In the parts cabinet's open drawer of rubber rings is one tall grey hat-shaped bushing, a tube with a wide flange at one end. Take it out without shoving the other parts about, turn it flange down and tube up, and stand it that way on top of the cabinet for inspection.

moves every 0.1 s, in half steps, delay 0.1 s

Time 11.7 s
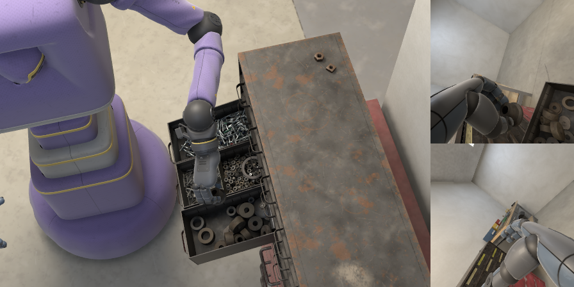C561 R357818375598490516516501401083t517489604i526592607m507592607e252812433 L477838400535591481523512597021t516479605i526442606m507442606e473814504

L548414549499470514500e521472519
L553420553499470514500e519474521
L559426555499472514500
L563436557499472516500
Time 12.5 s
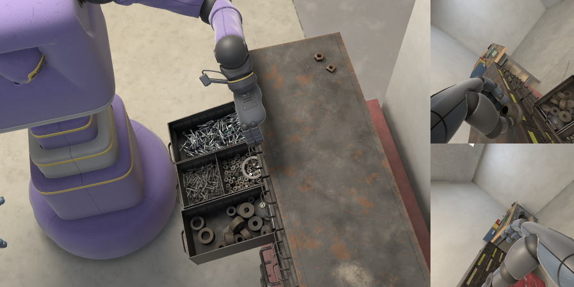C561 R357818375598490516516501401083t517489604i526592607m507592607e252812433 L503809424520598492476512596021t516478605i526442606m507442606e479804514

L569510556501476512500
L556526543502482508500
L540536532500488504500
L523534519500492502500
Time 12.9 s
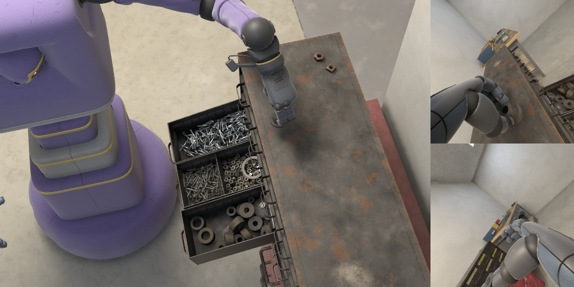C561 R357818375598490516516501401083t517489604i526592607m507592607e252812433 L518811436511599495458509591021t517478605i526441606m507441606e478806518

L510524509
L502514502
L498506502
L498500502
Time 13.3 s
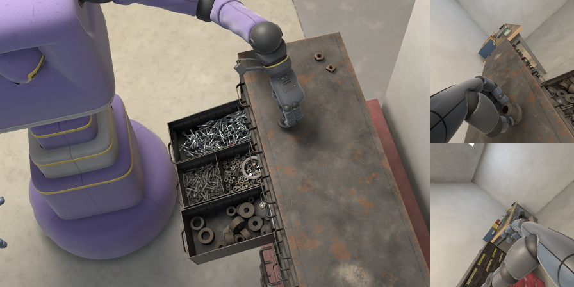C561 R357818375598490516516501401083t517489604i526592607m507592607e252812433 L522818438510599496455508589021t517478605i526441606m507441606e475808519

hold
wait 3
L496496502
hold
L496496502
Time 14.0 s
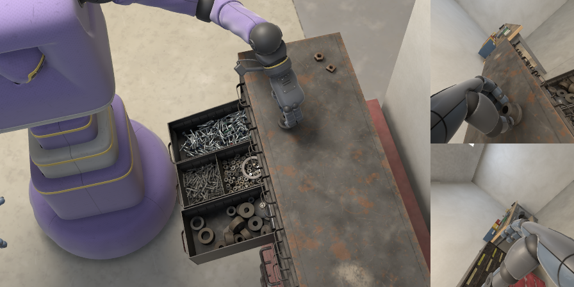C561 R357818375598490516516501401083t517489604i526592607m507592607e252812433 L522818438511599496455509589021t517478605i526441606m507441606e475808519

hold
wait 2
L498500502
L498506502
L498508502
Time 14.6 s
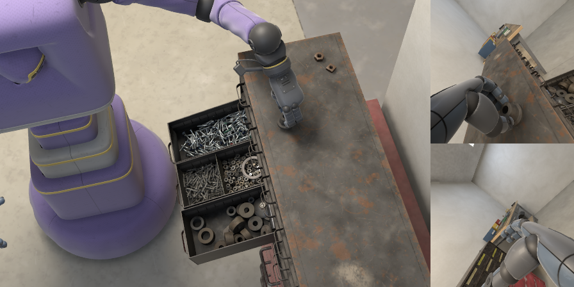C561 R357818375598490516516501401083t517489604i526592607m507592607e252812433 L521818438511599496455509589021t517478605i526441606m507441606e475809519

L498508502
L498508502
L498508502
L498496502
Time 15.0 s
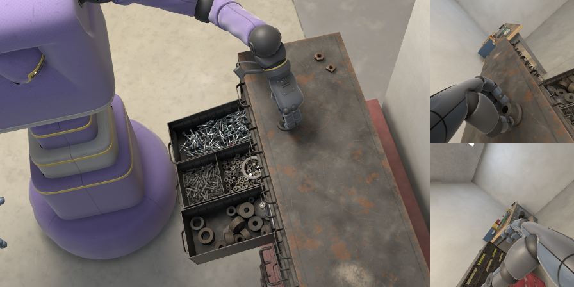C561 R357818375598490516516501401083t517489604i526592607m507592607e252812433 L521820438511599496455509589021t517478605i526441606m507441606e474809519

hold
hold
hold
hold
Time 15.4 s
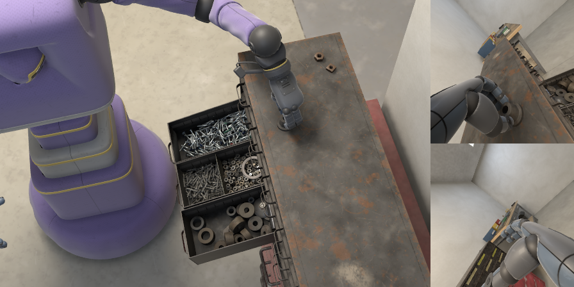C561 R357818375598490516516501401083t517489604i526592607m507592607e252812433 L521820438511599496455508589021t517478605i526441606m507441606e475809519

hold
Lt503490498i500507498m500504499
Lt501498500i500501500m500501500
Lt500502500i500498500m500498500
Lt500504500i500496500m500496500
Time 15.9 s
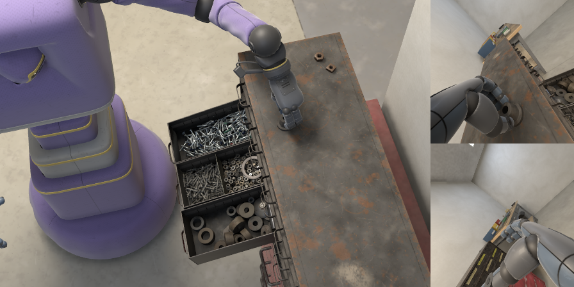C561 R357818375598490516516501401083t517489604i526592607m507592607e252812433 L521820438511599496455509589023t516479606i526440607m507440607e475809519

Lt500508500i500492500m500493500
Lt501508500i500492500
Lt500505500i500496500
hold
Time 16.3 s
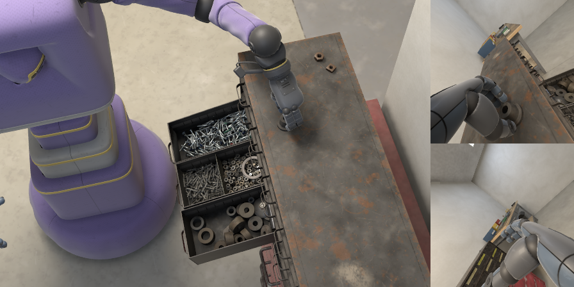C561 R357818375598490516516501401083t517489604i526592607m507592607e252812433 L521820438511599496455508589038t517487606i526433607m507433607e474809519

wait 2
L498494502t500505500i500495500m500495500
L498486502
L494474502t500507500i500493500m500493500
L486456499
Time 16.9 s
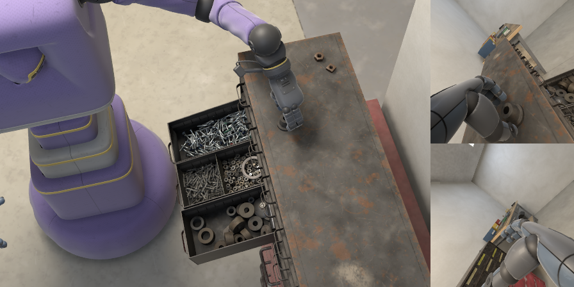C561 R357818375598490516516501401083t517489604i526592607m507592607e252812433 L521819438511599496455508589047t516491606i526428607m507428607e475809519

L472442497
L452434493
L436434491
L431436488
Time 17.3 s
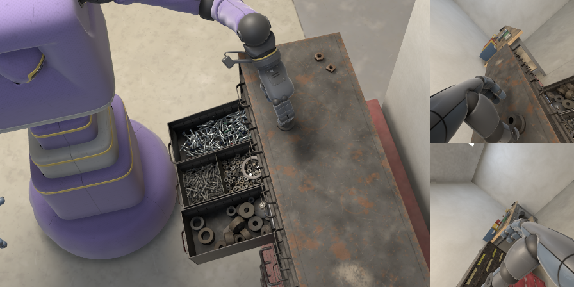C561 R357818375598490516516501401083t517489604i526592607m507592607e252812433 L514806437511599496455509589054t516495606i526425607m507425607e478806518

L439446489
L458462494
L476478499
L490490501
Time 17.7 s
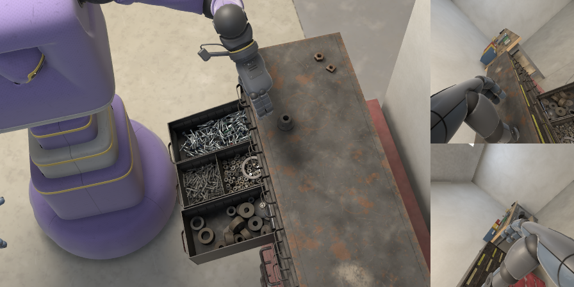C561 R357818375598490516516501401083t517489604i526592607m507592607e252812433 L503797435511599496455509589055t516495606i526425607m507425607e481802515

L496496502
hold
hold
hold
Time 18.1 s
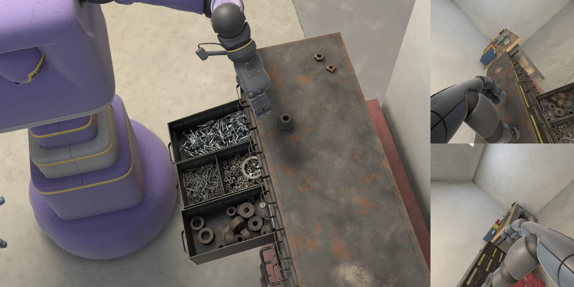C561 R357818375598490516516501401083t517489604i526592607m507592607e252812433 L502796435511599496455508589055t516495606i526425607m507425607e481801515

hold
hold
hold
L498496502
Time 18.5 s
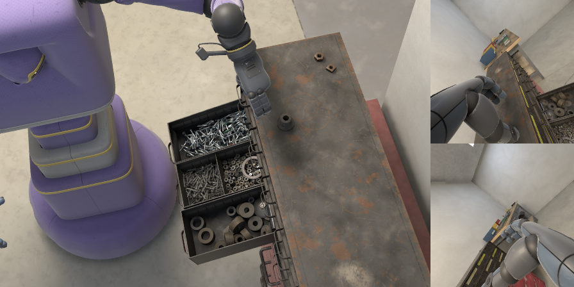C561 R357818375598490516516501401083t517489604i526592607m507592607e252812433 L502796435511599496455508589055t516495606i526425607m507425607e481801515

done
